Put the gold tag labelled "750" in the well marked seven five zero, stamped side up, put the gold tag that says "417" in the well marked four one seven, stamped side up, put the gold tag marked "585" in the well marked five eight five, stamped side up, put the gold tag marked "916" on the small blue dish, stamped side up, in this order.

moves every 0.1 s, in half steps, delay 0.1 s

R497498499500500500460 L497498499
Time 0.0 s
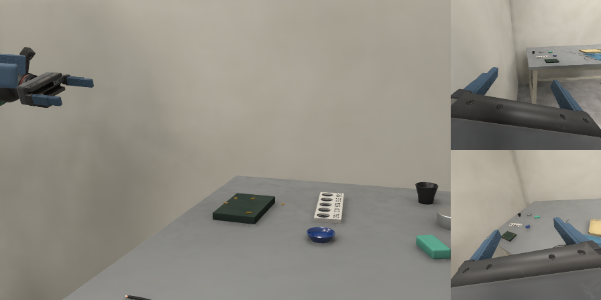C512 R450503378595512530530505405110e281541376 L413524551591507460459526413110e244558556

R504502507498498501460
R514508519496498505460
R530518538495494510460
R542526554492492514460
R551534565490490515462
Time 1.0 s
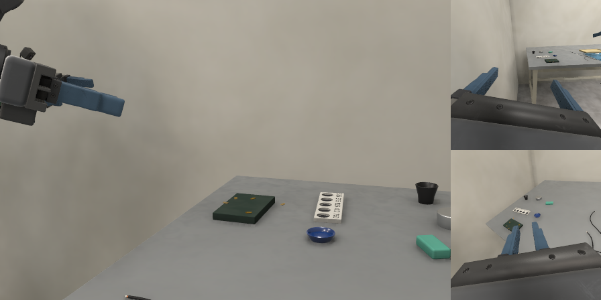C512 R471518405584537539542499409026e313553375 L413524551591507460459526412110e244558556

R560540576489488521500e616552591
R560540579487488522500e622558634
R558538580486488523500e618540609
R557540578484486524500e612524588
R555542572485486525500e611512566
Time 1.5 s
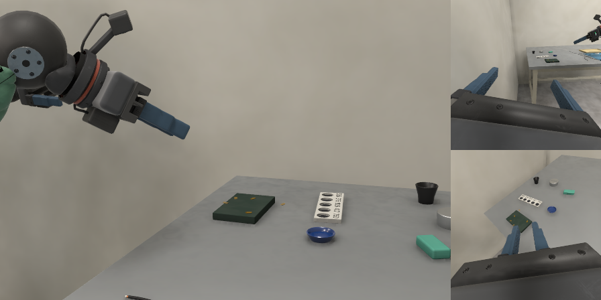C512 R489530427569559542554498416026e342564400 L413524551591507460459526412110e244558556

R553542568483484527500e607502533
R553544568485486525500e601494509
R554544566487488522500
R552550567490490515500
R552552567493492511500
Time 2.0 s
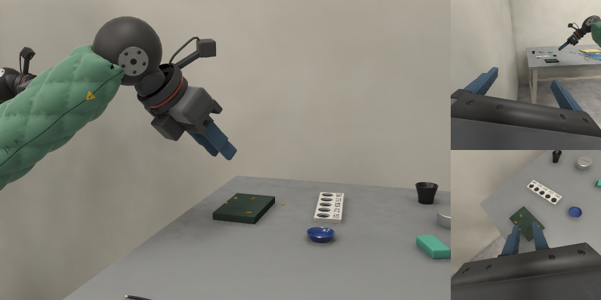C512 R504543445551575542563500422026e365563406 L413524551591507460459526412110e244558556

R546556564495494510500e551494525
R539556553493494511500
R526546536494494509500
R517532525494496506500 L497496499
R507520512498498504500
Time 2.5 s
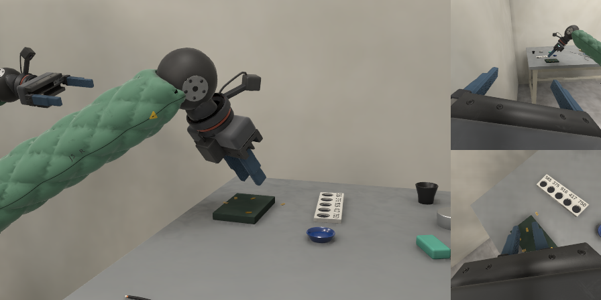C512 R512555455544581540566501425026e375561411 L413524551591507460459526412110e244558556

hold
R498498501
hold
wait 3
R496494500
hold
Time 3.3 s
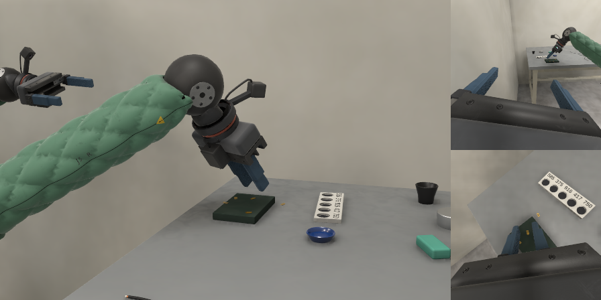C512 R513557456543581540566502425026e375561412 L413524551591507460459526412110e244558556

hold
R497496499500500500488
R499504498
R501512497
R501514497
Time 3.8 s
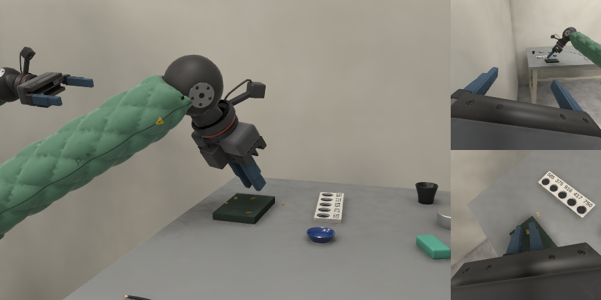C512 R513558455543581540566502425014e375562412 L413524551591507460459526412110e244558556

R499512498
R497512499
R498510501
R498504501
hold
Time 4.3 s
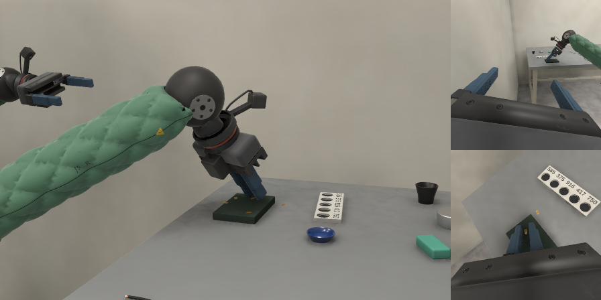C512 R513561455543581540566502425014e374562412 L413523551591507460459526412110e244558556

hold
R498502501500500500486
hold
hold
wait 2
R497500502
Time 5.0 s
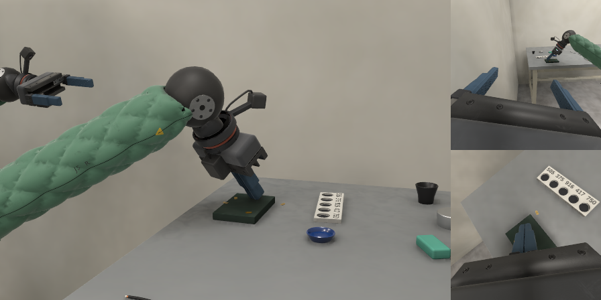C512 R513561455543581539566501425000e374562412 L413524551591507460459526412110e244558556

hold
hold
R497496502497500499500e506498494
R497492502497500499512
R498490501
R497492499
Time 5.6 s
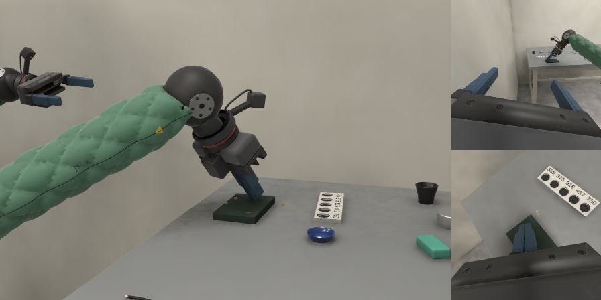C512 R513560455543582538566500425001e374562411 L413524551591507460459526412110e244558556

hold
hold
hold
R498496501500500500488
hold
hold
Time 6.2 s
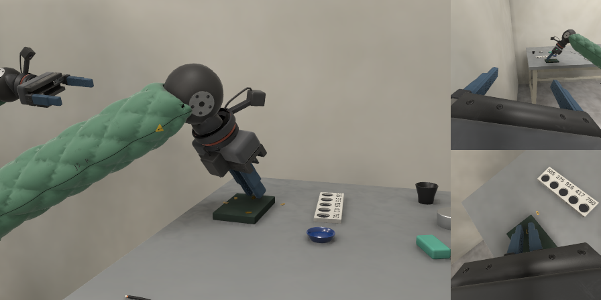C512 R513560455543582539566500425000e374562411 L413524551591507460459526412110e244558556

hold
R499488498
R501474495499502498500
R512468486501510497500e516498523
R528476473502520499500e517500555
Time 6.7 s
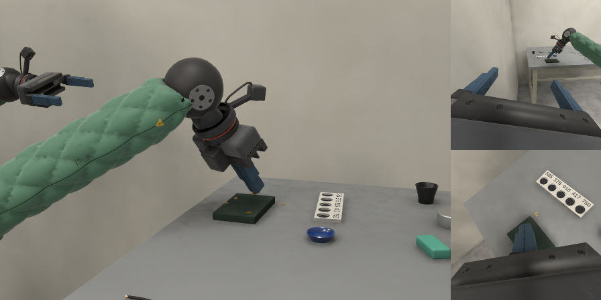C512 R514557454545581537564500423000e375561412 L413524551591507460459526412110e244558556

R546486460502528499500e522500590
R558494449501534497500e528494612
R560498445499536498500e533488620
R559498443499536498500e541478625
R553500449499534498500e539476603
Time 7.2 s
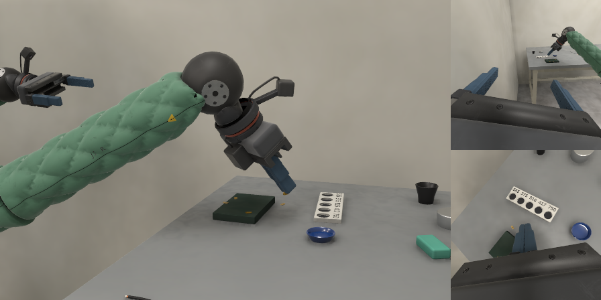C512 R528555441554580525540501409000e382559439 L413524551591507460459526412110e244558556

R542508458498528497500e530480573
R531514467498522497500e523484556
R520520476499518498500e514486550
R511514487499512498500e509488534
Re504494518
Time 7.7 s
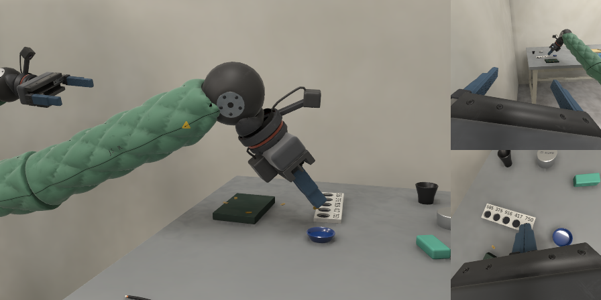C512 R536560434559579514523500403000e387555453 L413524551591507460459526412110e243558556

hold
hold
hold
R508500502
R516502504
R514504503
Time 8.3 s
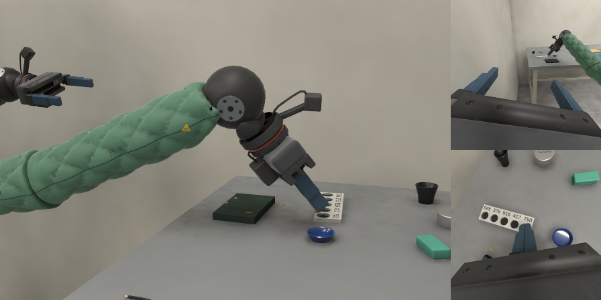C512 R538560435560579514523500403000e388555454 L413524551591507460459526412110e244558556

R504506500
R499504498
R497502499500500500510
R497498499500500500507
hold
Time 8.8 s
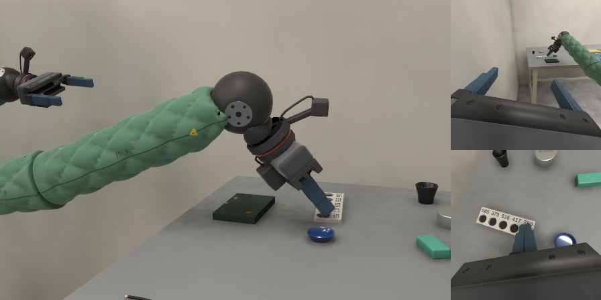C512 R539562435559579514523500403010e388555454 L413524551591507460459526412110e244558556

hold
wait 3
R498498501
R498498504
R497496507
hold
